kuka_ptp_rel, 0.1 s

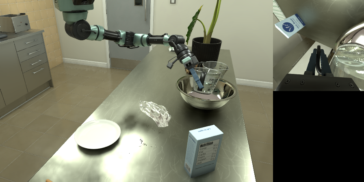R joints -104 71 80 89 -83 -53 -25, 470 426 188, 74 7 -67, -51 71 -48, 12. Torso joints 685. Camera 1085 -195 600, -79 39 -47, 44 90 0

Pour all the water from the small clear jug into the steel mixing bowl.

PTP_REL {A1 0.07, A2 -0.35, A3 -0.62, A4 -0.71, A5 -1.20, A6 -0.12, A7 0.84}
GRIP(0.0)
